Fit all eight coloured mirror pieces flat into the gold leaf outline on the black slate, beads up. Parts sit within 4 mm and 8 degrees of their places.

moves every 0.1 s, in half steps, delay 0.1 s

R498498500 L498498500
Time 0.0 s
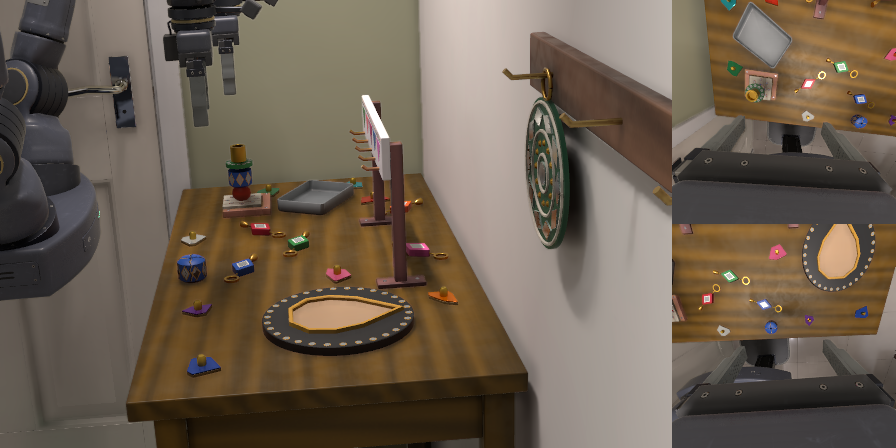C519 R445582636500600500511500401110e375507605 L446587722500600500511500401110e377507753

B501496500
B504487498
B508473497
B511460495
B514449494
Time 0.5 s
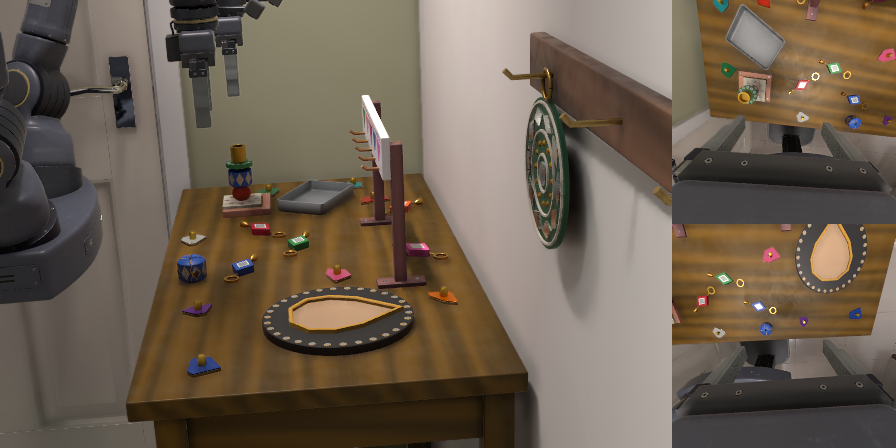C519 R447582630500600499511499401110e377507600 L449587715500600500511500401110e380508747

B516444493
B517440493
B517439493
B516443494
B514451495
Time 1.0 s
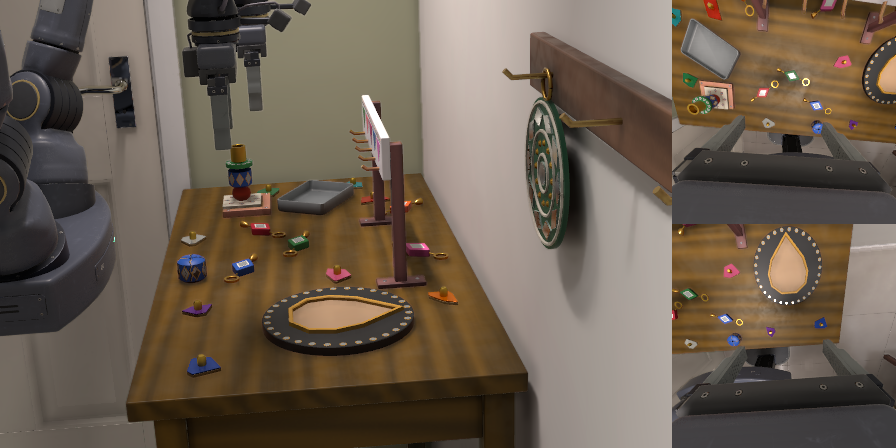C519 R459582593500600500508500400110e388507565 L463587679500600500508500400110e395507712

R497498505 B511460495
B508472496
B504485498
hold
hold
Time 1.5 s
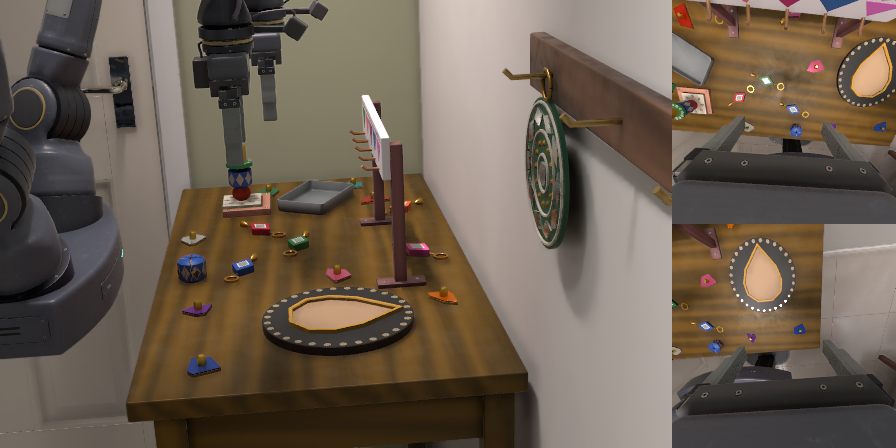C519 R463582580500600500507500400110e392507552 L468587665500600500507500400110e400507699

hold
hold
L499500498
hold
hold
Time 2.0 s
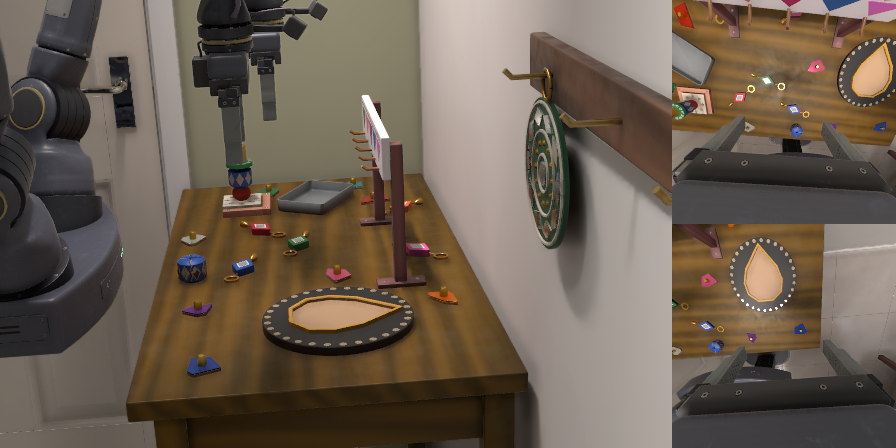C519 R463582580500600500507500400110e392507552 L468587666500600500507500400110e400507699

R500500502500500500460 L497500503500500500460
R509506506500500500460 L501506513500500500460
R522516512500500500460 L503512528500502500460
R544534522500502500500 L507524553500504500500
R564548533500506500500 L511536577500508500460
R577558538500508498460 L516546591500512500460
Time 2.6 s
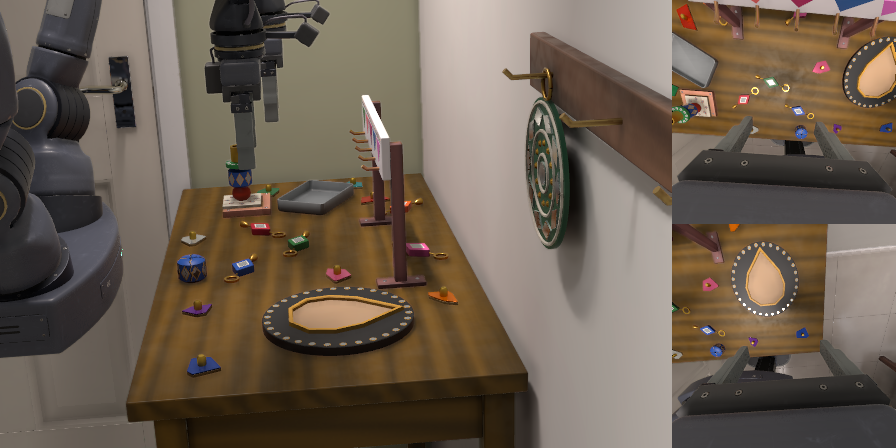C519 R468586583499600500506500400095e399507553 L469590671500600500505500400082e400508701

R580560541500508498460 L518548598500516500460
R582562542500508498460 L520548598500516500472
R582562542500508498460 L525548597500516498500
R583562540500508498460 L529550594500516498500
R585562540500508500471 L534550593500518500500
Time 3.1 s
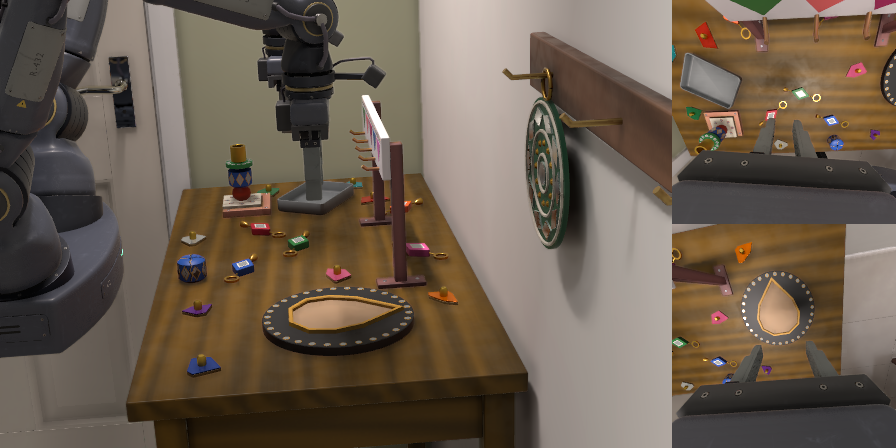C519 R489602594499600500499500400055e424515560 L474603696500600500492500400025e404511707

R582562542500508500500 L542550587500518500500
R584564542500508498500 L546552586500516498500
R585564540500510498500 L553552584502516499500
R583562540500510498500 L558548579502516499500
R581564539500508498500 L566548573500518500500
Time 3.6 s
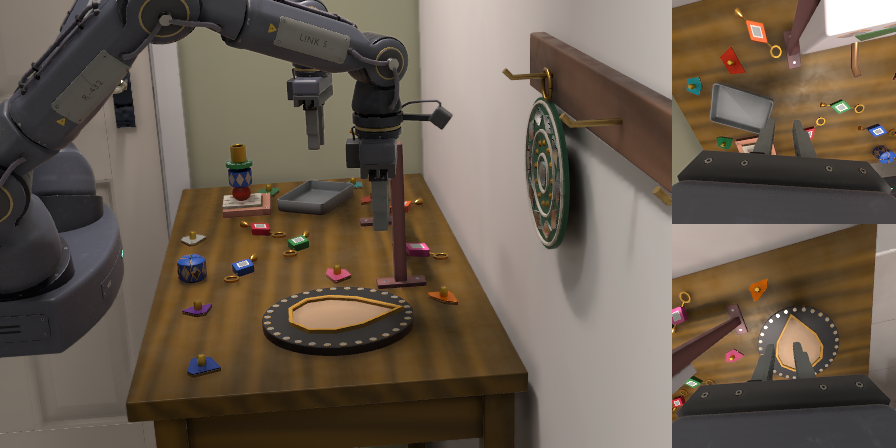C519 R511619605499600500491500400026e446532572 L485617720500600500477500403025e417520714

R575562536500506498500 L569548567500516500500
R563556529500506498500 L568550565500516498500
R548550523 L565550562500516498500
R528536513 L555548551500512498500
R513522505 L541540535
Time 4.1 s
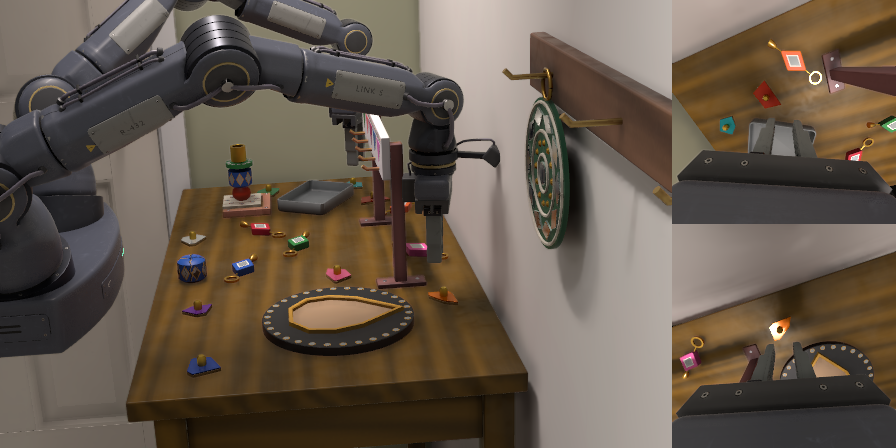C519 R529635614499600500485500401026e460554585 L503630738499600499463499407025e433540721

R504510501 L524530521502502499500
L512522509
hold
R497498497 L498502500
hold
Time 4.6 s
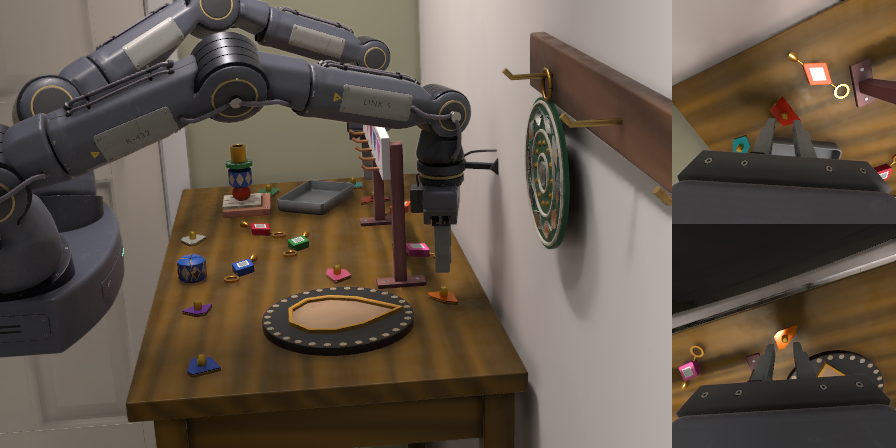C519 R532638615500600500486500401026e461558587 L510638744500600500460500408025e439551722

hold
hold
hold
L499496498
R495498497 L497494495
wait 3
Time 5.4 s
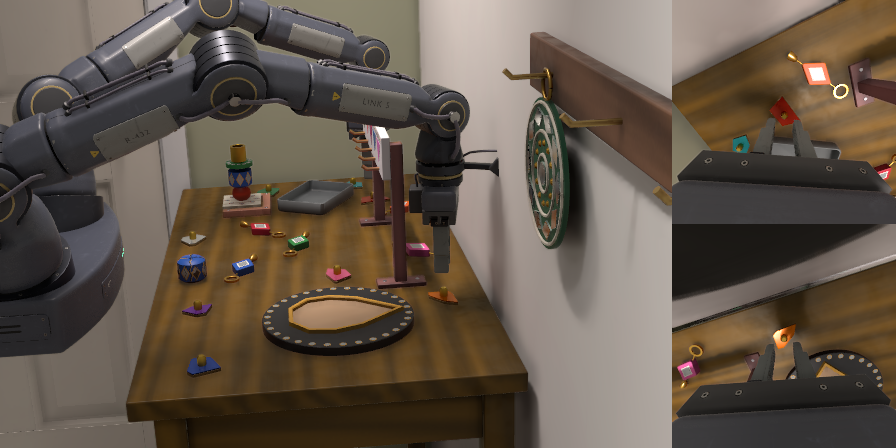C519 R531638614500600500486500401026e461558586 L509638744500600500460500408025e439551722

R500508500
R500522500
R499538498500502500500
R499546498
R498536500
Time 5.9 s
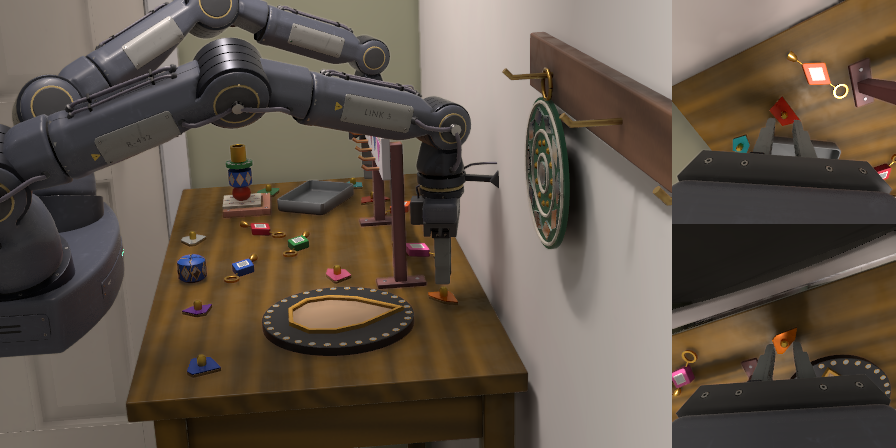C519 R531644614500600500485500401026e461560587 L510638744500600500460500408025e439551722

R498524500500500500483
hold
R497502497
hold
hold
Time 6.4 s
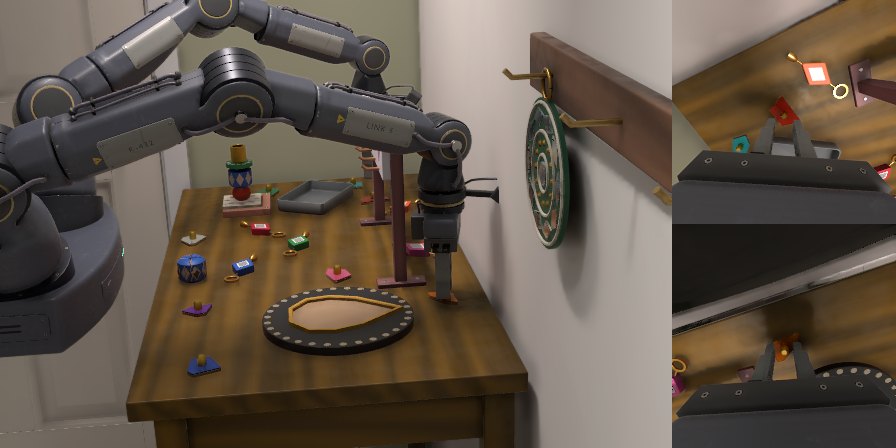C519 R531648614500600500485500401019e462563587 L509638744500600500460500408025e439551722

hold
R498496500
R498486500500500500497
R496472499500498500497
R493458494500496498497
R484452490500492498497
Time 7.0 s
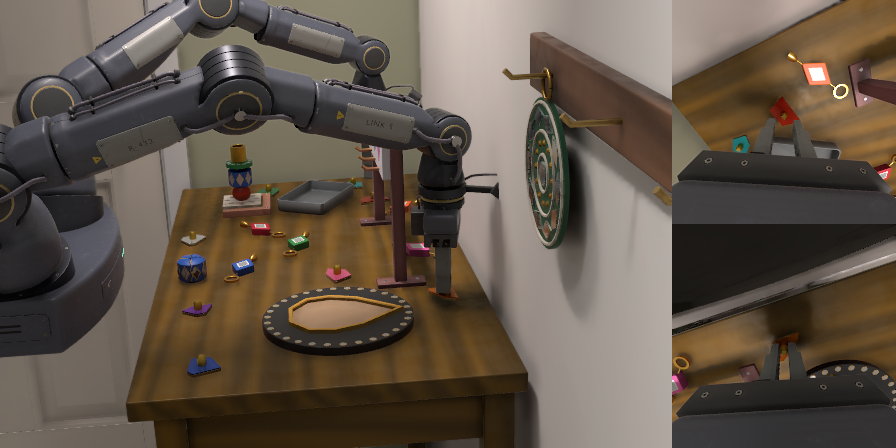C519 R531646614499600500485500401012e462562587 L510638744500600500460500408025e439551722

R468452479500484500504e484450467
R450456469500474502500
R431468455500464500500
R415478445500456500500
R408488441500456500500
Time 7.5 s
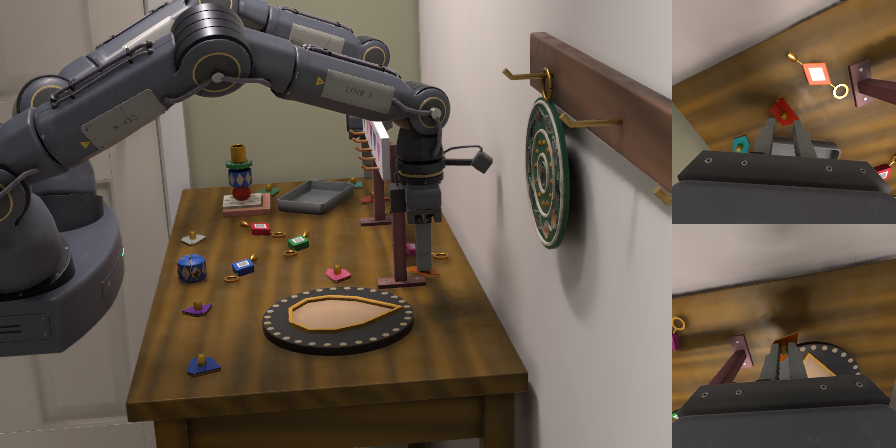C519 R522635608500600500504500400012e456546577 L510638744500600500460500408025e439551722

R408494441500456502500
R406500441500454502500
R409506444500456502500 L498498500
R418512448500462502500
R432516458500468502500
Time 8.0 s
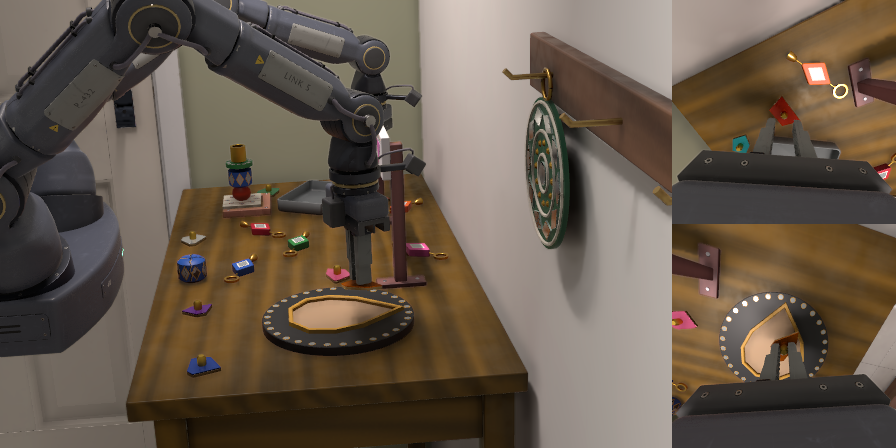C519 R499634593501600500543500410011e442530560 L509638744500600500460500408025e439551722

R454524472500480500500
R473530483500492500500
R487530493e510516492
R496522499
R498512500
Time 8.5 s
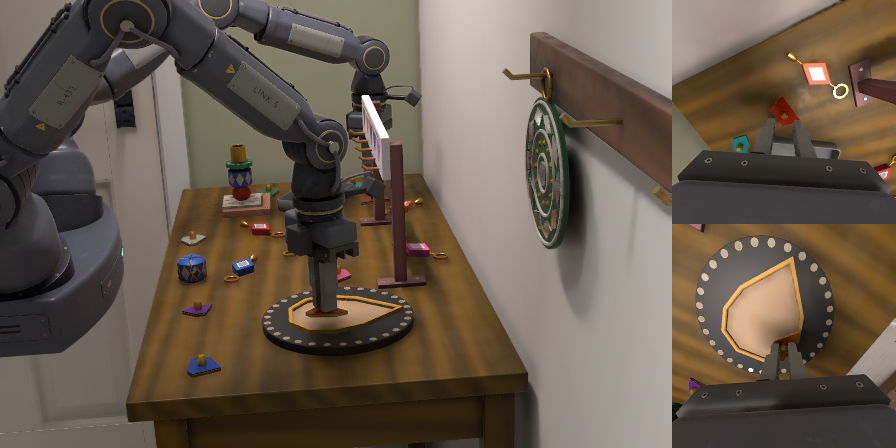C519 R488641586500600500557500418011e439529555 L509638744500600500460500408025e439551722

hold
hold
hold
R500500500 L498510500
R502504500 L496522499
R502508500 L496538499
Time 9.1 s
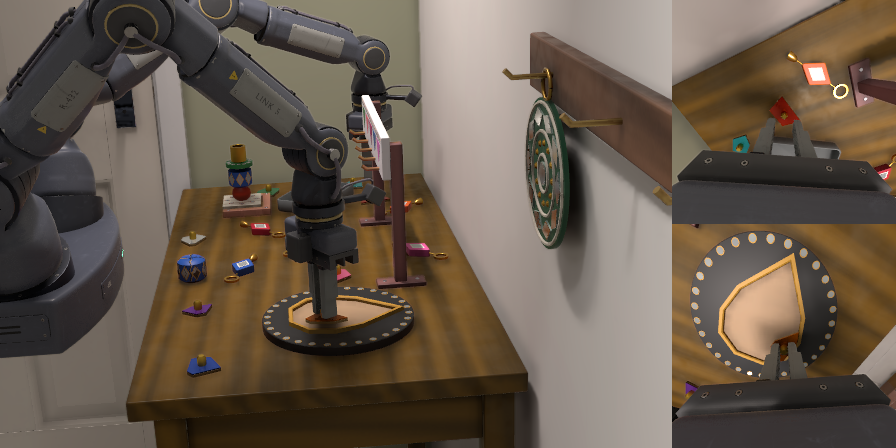C519 R488642586500600500557500418011e440530555 L510638744500600500460500408025e439551722

R500510500 L496544499
R499508498 L498540500
R497504495 L498522500
R497502495 L499510498
R499502498500500500514 L499502498500500500483
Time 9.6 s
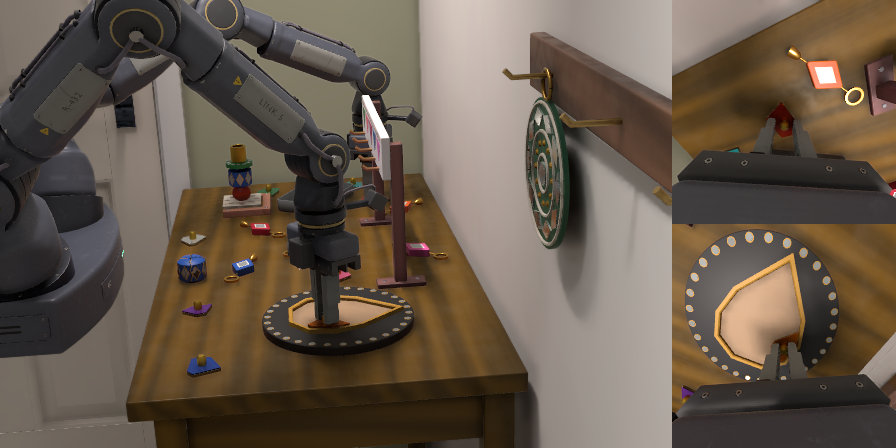C519 R489645586500600500557500418011e441531555 L509648744500600500460500408025e441556723

L498498500
R498500500
hold
hold
hold
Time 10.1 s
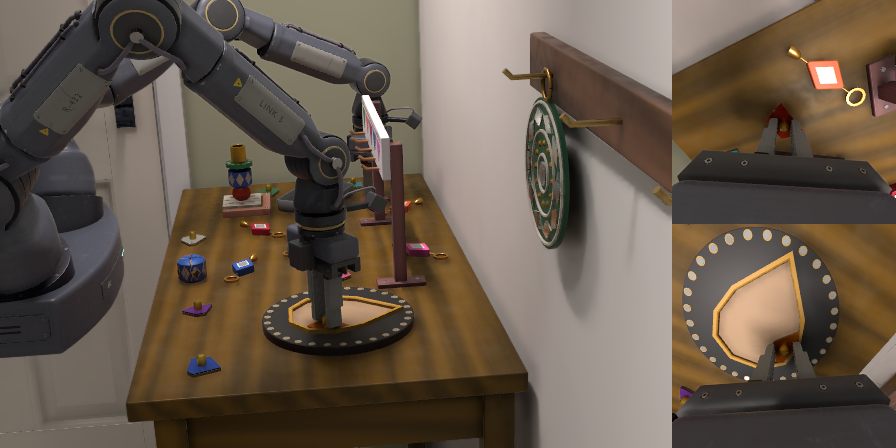C519 R488645586500600500557500418025e441532555 L509648744500600500460500408012e441556723

R498496500 L498496500
R498488500 L498484500
R498476500 L497472497
R494466499500502500500 L486464488
R488460497500504500500 L474460479
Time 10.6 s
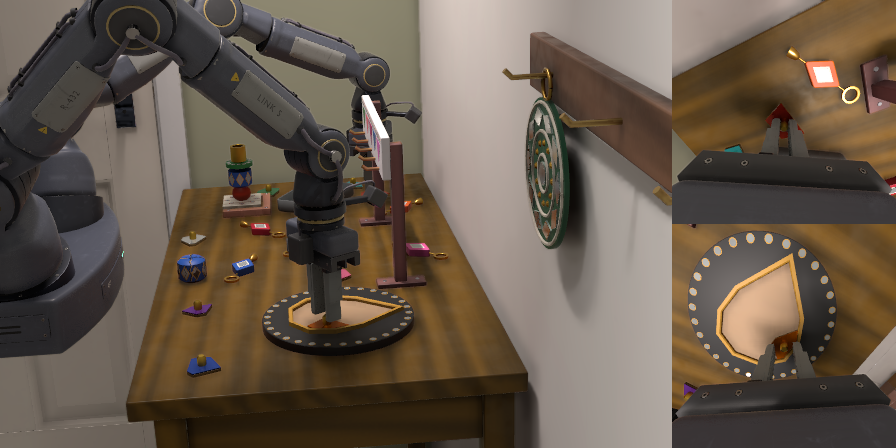C519 R488642586500600500557500418025e440531555 L509645743500600500460500408011e440555723

R470460494500514500500 L457456466
R454460488500528500500 L445460451
R430462484500540500500 L435468432500498500500
R416464481500546500500 L432478420500494500500
R412468481500548500500 L432486412500492502500
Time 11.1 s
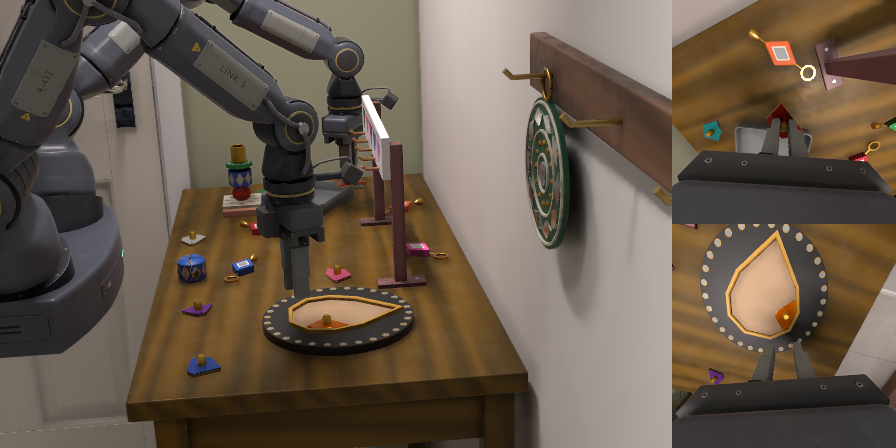C519 R475631583500600500533500406025e425519553 L495635729500600501462501408011e429534718

R412472481500548500500 L431490408498492501500
R424478483500540500500 L431492408498492500500
R441484487502528500500 L432494410500490500500
R459490491 L433496408500490502500
R475494494500504502500 L435498407500490502500
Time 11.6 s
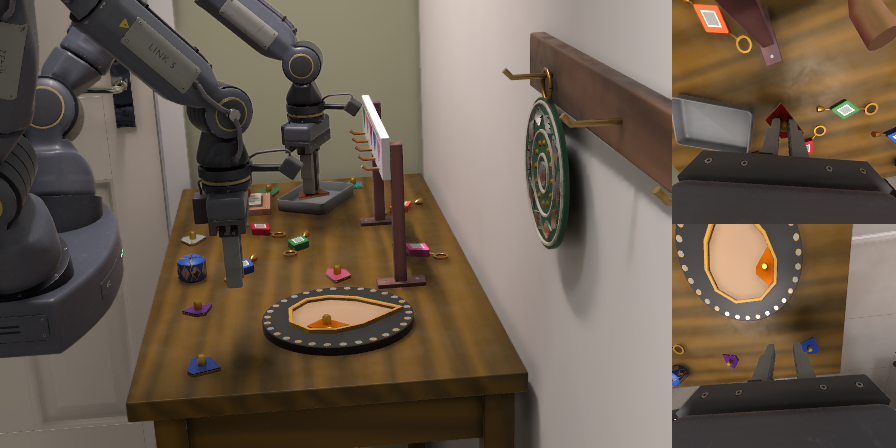C519 R457626579500600500503500400025e409511552 L478634704500600500470500405011e421521709

R488496497 L437498407500490500500
R496498499500500500500 L441498406500492500500
L449498400500492502500
L457498394500490502500
L474498394498490500500
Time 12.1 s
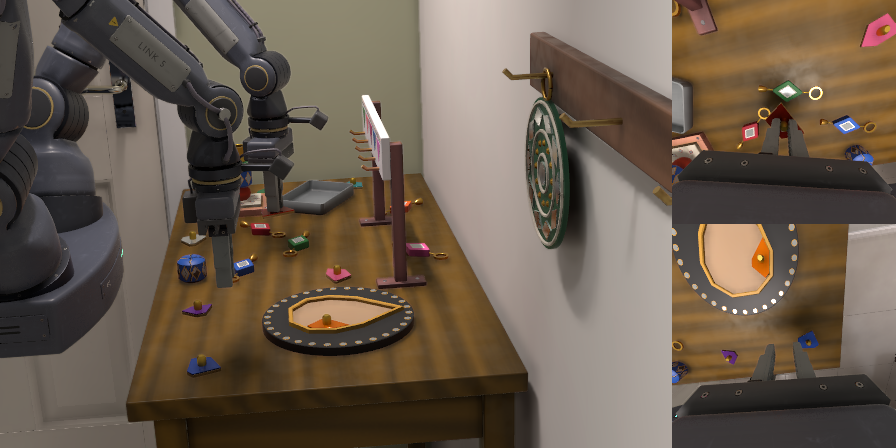C519 R456626578500600500502500400025e408511552 L465634681500600501477501403011e417516701

L487498391498490500500
R498498501 L504498389500490500500
L518498389500490500500
L533498395498492500500
L543498397498492500500
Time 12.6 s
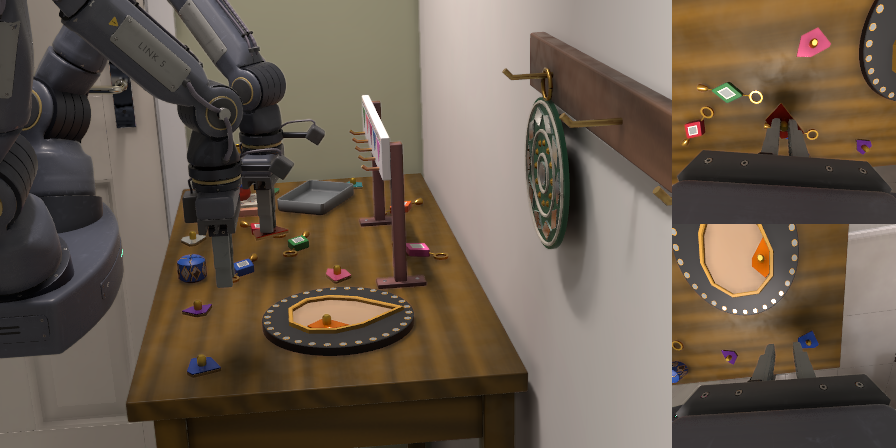C519 R456625578500600500503500400025e408511552 L467633650500600500486500401011e424517681

L554498402498490500500
L559498408500490500500
L565500409500490500500
L564500411500492498500
L565500409499490498500
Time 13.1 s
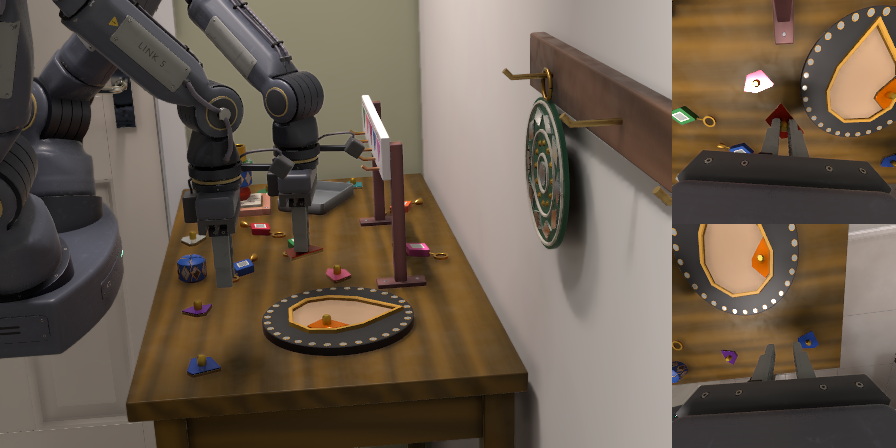C519 R456625578500600500503500400025e408511552 L481634628499600501494501400011e432525668

L562500411499490498500
L564502411498492500500
L564504411498492500500
L558510420499494498500
L548514432
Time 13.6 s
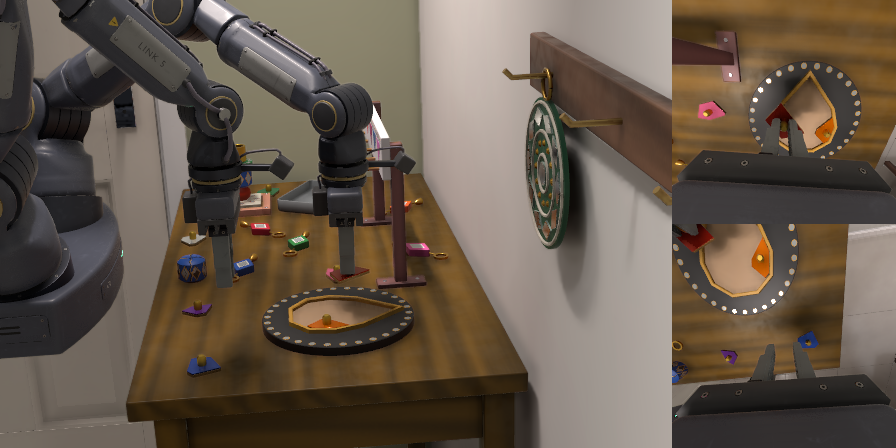C519 R456626578500600500503500400025e408511552 L498635605499600500502500400011e441543651

L534520455499498498500
L519526476
L508528492
L502522499
L500510502
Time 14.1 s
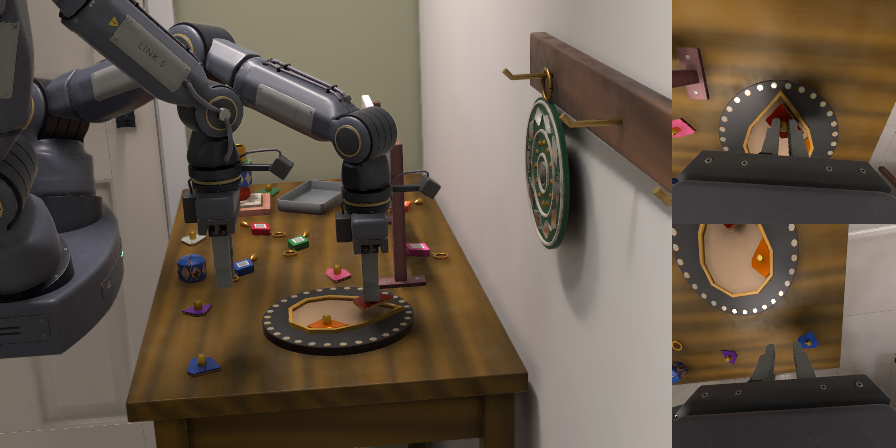C519 R456625578500600500503500400025e408511552 L504641596500600500503500400011e444559641

hold
hold
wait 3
R499498504 L499500504
L499500506
hold
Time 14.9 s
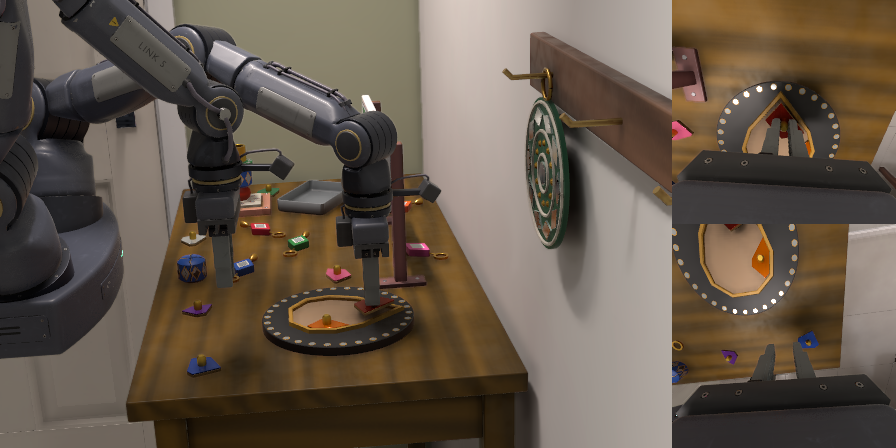C519 R456625578500600500503500400025e408511552 L505642596500600500503500400011e445560641

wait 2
L498500501
L498502500
L498506500
L498510501
L501508502
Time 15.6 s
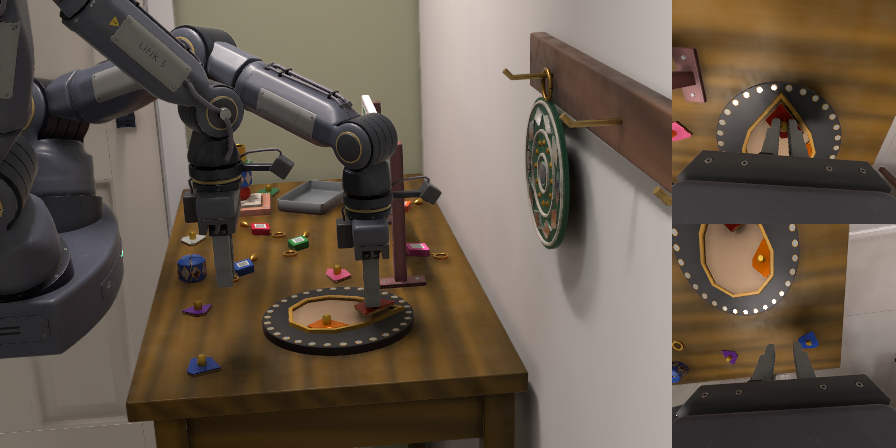C519 R456625578500600500503500400025e408511552 L505643596500600500503500400011e445561641

L503504503
L501502502
L498502501500500500514
L498500501
hold
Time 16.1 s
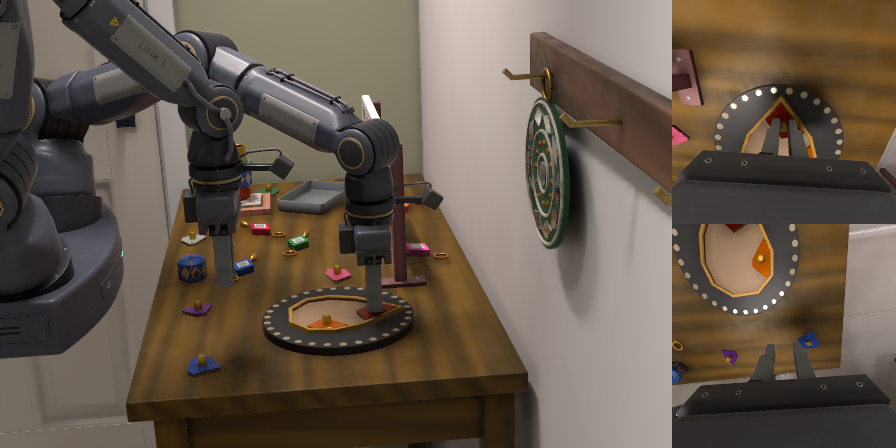C519 R456625578500600500503500400025e408511552 L505645596500600500504500400011e445562641

hold
hold
hold
L498496501
L498484501
L497472503
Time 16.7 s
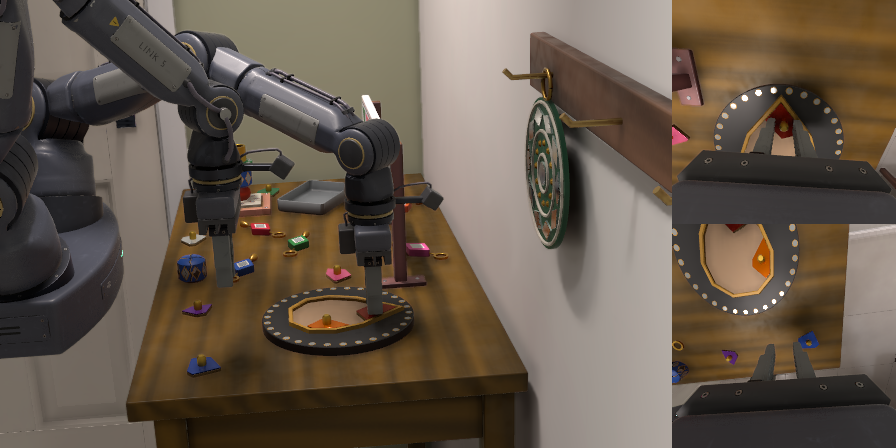C519 R456625578500600500503500400025e408511552 L505644596500600500504500400025e445562641

L494460509500498498500
L489454520500492498500
L479458542501480496500
L465468563501468494500
L454480583502460490500e466400551
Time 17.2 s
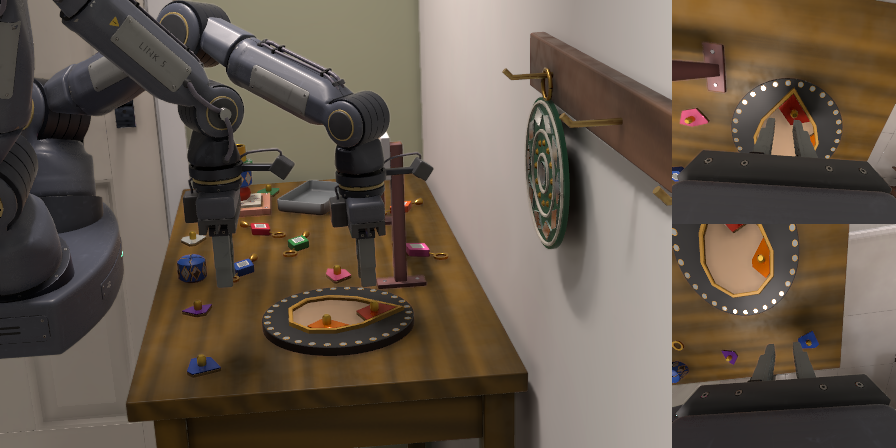C519 R456625578500600500503500400025e408511552 L502635602502600501513500401025e443552645

L449488594503456488500
L447496602502452490500
L451502601504452491500
L464504598504460493500
L480506588503472495500
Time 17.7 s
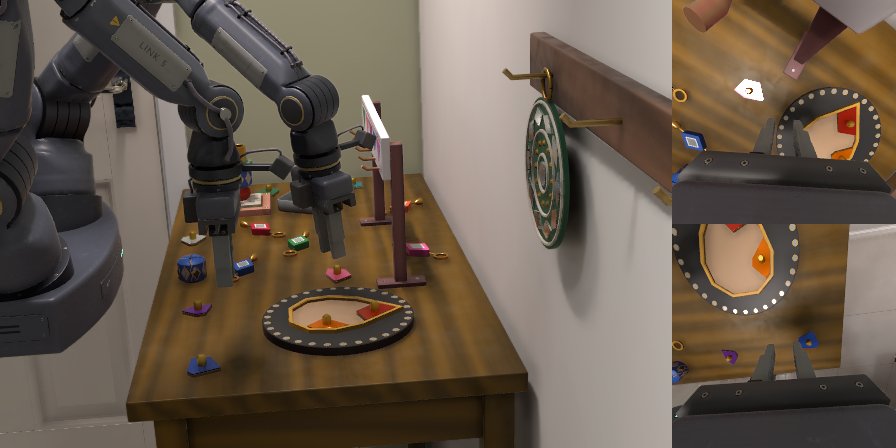C519 R456625578500600500503500400025e408510552 L489634629511599506554499416025e430527657

L499510576502486499500
L512514559
L514514541
L507512522
L502506509
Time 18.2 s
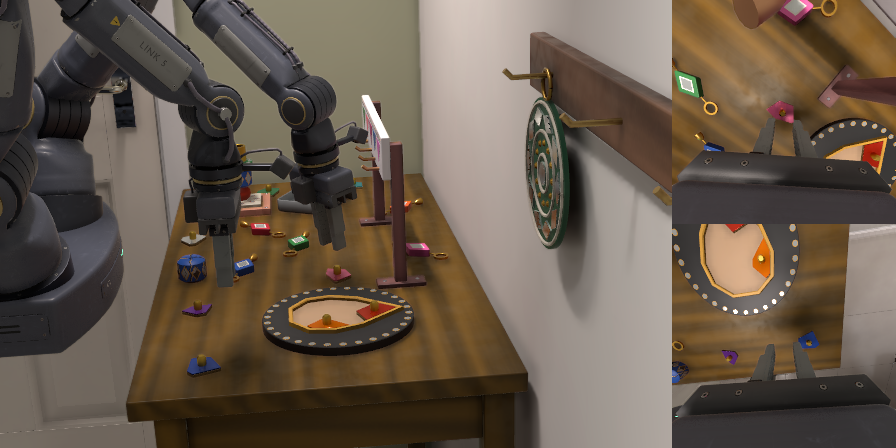C519 R456625579500600500503500400025e408510552 L491637642511599508559500419025e431526662

L499502504
hold
hold
L498510500
L500522502
L501536504
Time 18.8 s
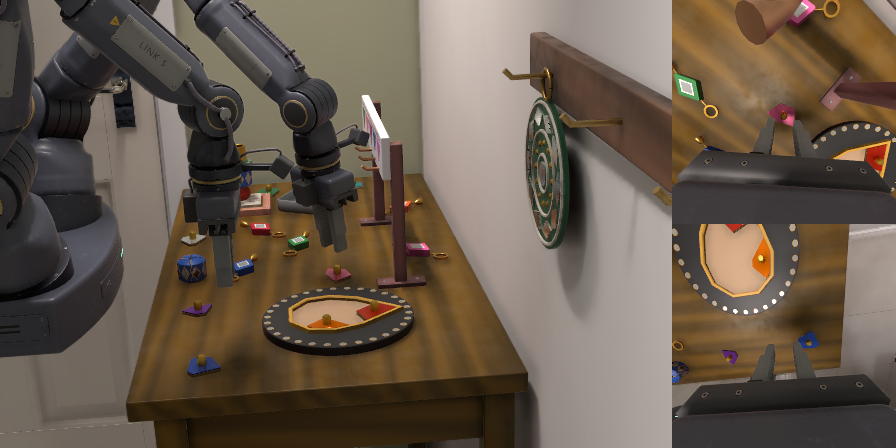C519 R456625579500600500503500400025e408510552 L491638642511599508559500419025e432527662

L503544505
L501538502
L501524502500498500483
hold
hold
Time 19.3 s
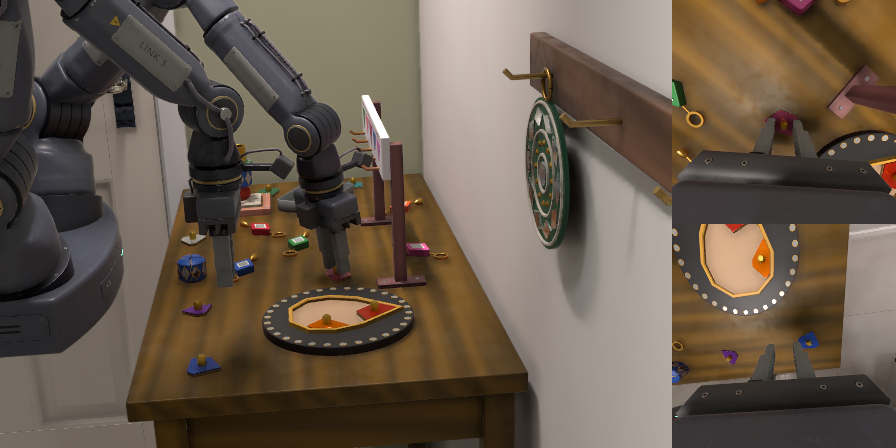C519 R456625578500600500503500400025e408510552 L492648643511599508559500420025e437532660

L498498501
hold
hold
R497500503 L498496501
R493502513500498500500 L498486501
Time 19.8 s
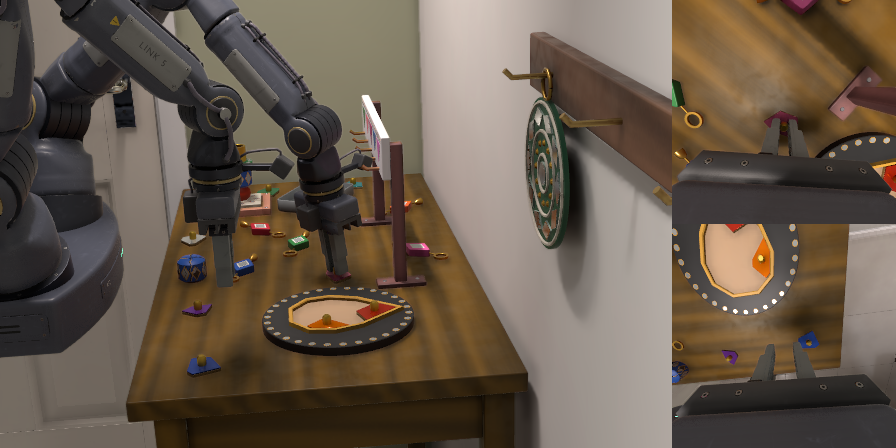C519 R456625578500600500503500400025e408510552 L492648643511599508560500420011e437532660

R487504526500492500500 L499474498
R477508550500476500500 L492470483
R466514570500458500500 L484472467500502500500
R460520583500446500500 L478478457500506500500
R456524592500440500500 L479482453500512500500
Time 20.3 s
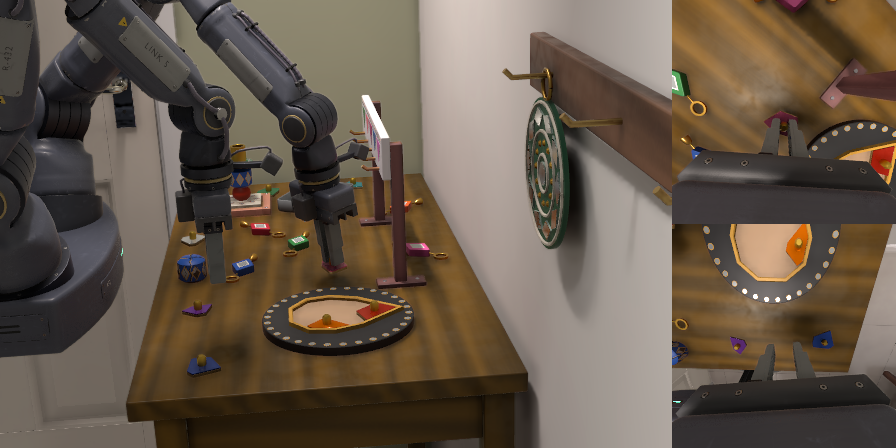C519 R450629592500600500529500404025e413511556 L490642637511599508558500419011e433529658

R458524592500440500500e551516536 L484484459500526500500
R462524583500444500500e552518538 L490486466500542500500
R469524564500456500500 L493484469500552500500
R475524549500468500500 L495482470498556500500
R484520531502484499500 L497482470498558500500
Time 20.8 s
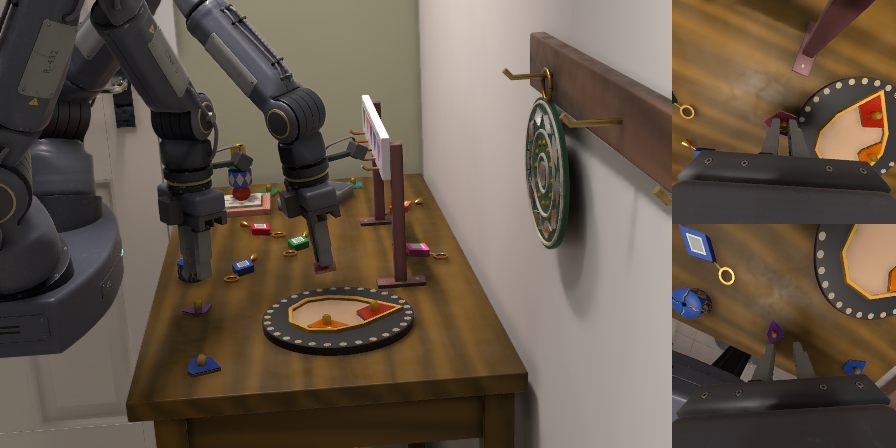C519 R441635610500600499566500425025e423514564 L487638628513599504529500404011e432528658

R492516515502494499500 L499484471500558500500
R497508505 L500484469500558500500
L500484467500558500500
L498488468500558500500
L498490467500558500500
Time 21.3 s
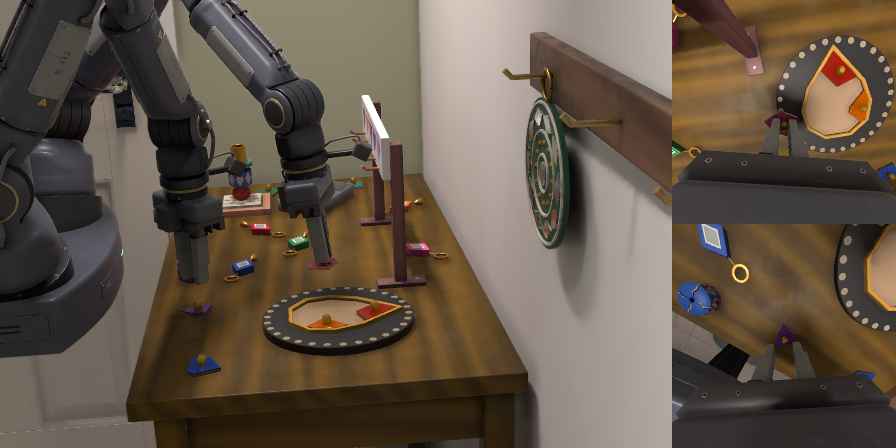C519 R440638613500600500569500428025e427516569 L488634620513599497477500403011e434528663

L498492467498558500500
L498494467498558500500
L499498465500558500500
L501502465500558498500
L499508471500552500500
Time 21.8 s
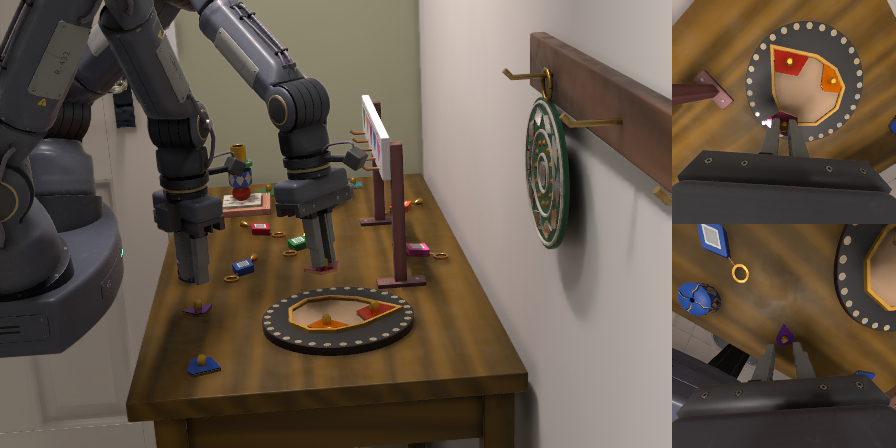C519 R440638613500600500569500428025e427516569 L488633611510599491431500428011e438532666

L498514477498546500500
L498524483498534500500
L499532489500524500500
L499532498
L498524500
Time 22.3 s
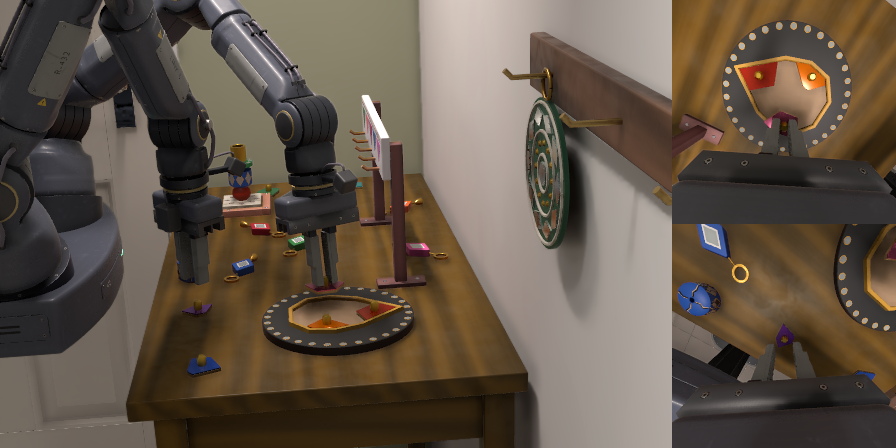C519 R440638613500600500569500428025e427516569 L488639606506599488411500454011e443539665

L498512501
hold
hold
hold
R498510500 L498502500
R499524498 L499504498
